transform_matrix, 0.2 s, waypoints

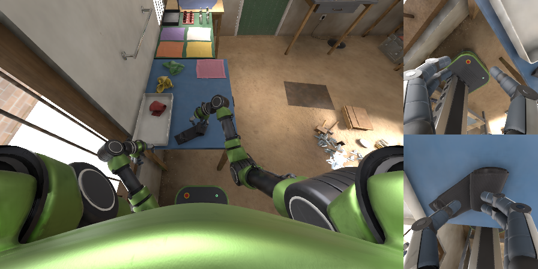R 542 24 839, 0 21 -98, 1 -98 -21, 34, tips 0 -26 145, 12 25 147, -12 25 147. L 330 312 842, 0 0 -100, 71 -71 0, 65, tips 0 42 146, 12 -41 147, -12 -41 147. Base. Head 0 63. Camera 96 1 1575, 45 0 -89, 0 -100 0
right matrix: 1.000 0.005 0.003 0.542 0.005 -0.978 0.209 0.024 0.004 -0.209 -0.978 0.839; gripper: 0.034; thumb: 0.000 -0.026 0.145; index: 0.012 0.025 0.147; middle: -0.012 0.025 0.147
left matrix: 0.706 0.709 0.000 0.330 0.709 -0.706 -0.003 0.312 -0.002 0.002 -1.000 0.842; gripper: 0.065; thumb: 0.000 0.042 0.146; index: 0.012 -0.041 0.147; middle: -0.012 -0.041 0.147
base: 0.000 0.000 0.000
head: 0.001 1.101

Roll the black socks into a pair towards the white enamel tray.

right matrix: 1.000 -0.029 0.010 0.543 -0.030 -0.972 0.233 0.014 0.003 -0.234 -0.972 0.838; gripper: 0.037; thumb: 0.000 -0.029 0.145; index: 0.012 0.027 0.147; middle: -0.012 0.027 0.147
left gripper: 0.066; middle: -0.012 -0.040 0.147
head: 0.003 1.100
